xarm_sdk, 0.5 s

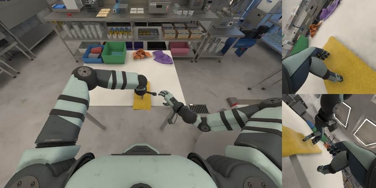R 446 -141 873, 52 30 -80, 70 40 60, 55, tips 13 5 105, 18 73 106, 3 73 105, -11 74 103. L 530 -9 826, 1 1 -100, -100 -2 -1, 75, tips 13 4 104, 18 -83 105, 3 -83 105, -10 -83 102. Base. Head 0 56. Camera 126 -2 1411, 56 0 -83, 0 -100 0
right.set_servo_cartesian([445.9, -141.2, 873.1, 143.4, 0.0, 119.9])
right.set_gripper_position(585)
right.move_thumb(12.7, 5.3, 104.5)
right.move_index(17.9, 73.4, 105.6)
right.move_middle(3.4, 73.3, 105.4)
right.move_ring(-10.9, 74.1, 102.5)
left.set_servo_cartesian([530.4, -8.7, 825.9, -179.2, 0.3, -88.8])
left.set_gripper_position(791)
left.move_thumb(12.7, 4.2, 104.3)
left.move_index(17.6, -83.3, 105.2)
left.move_middle(3.2, -83.4, 105.2)
left.move_ring(-10.1, -83.5, 101.7)
base.move(0.0, 0.0, 0.0)
head.move(0.0, 56.0)

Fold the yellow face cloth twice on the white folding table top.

right.set_servo_cartesian([440.8, -130.8, 870.6, 142.7, -0.2, 119.8])
right.set_gripper_position(588)
right.move_thumb(12.8, 5.2, 104.5)
right.move_index(17.9, 73.6, 105.6)
right.move_middle(3.4, 73.4, 105.4)
right.move_ring(-10.9, 74.3, 102.5)
left.set_servo_cartesian([526.6, -7.1, 848.8, -177.0, -0.4, -91.2])
left.set_gripper_position(634)
left.move_thumb(12.9, -5.0, 104.4)
left.move_index(17.5, -75.2, 105.3)
left.move_middle(3.2, -75.9, 105.2)
left.move_ring(-10.1, -74.3, 101.7)
base.move(0.1, 0.0, 0.0)
